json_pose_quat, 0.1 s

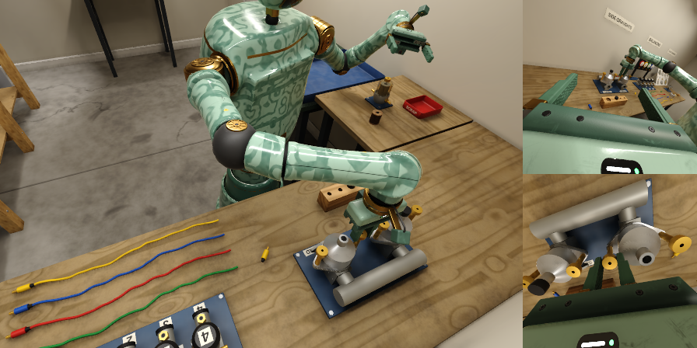R 595 -217 144, 0 2 -100, -40 -92 -2, 25. L 379 327 333, 63 -78 -7, -76 -63 16, 110. Base. Camera 656 -627 701, -47 49 -74, 70 71 3
{"right": {"position": [0.595, -0.217, 0.144], "rotation": [0.010, -0.979, 0.206, 0.001], "gripper": 0.025}, "left": {"position": [0.379, 0.327, 0.333], "rotation": [0.343, 0.683, -0.260, 0.589], "gripper": 0.110}, "base": [0.000, 0.000, 0.000]}

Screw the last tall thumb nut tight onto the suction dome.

{"right": {"position": [0.595, -0.219, 0.144], "rotation": [0.009, -0.892, 0.452, 0.005], "gripper": 0.023}, "left": {"position": [0.379, 0.326, 0.333]}}
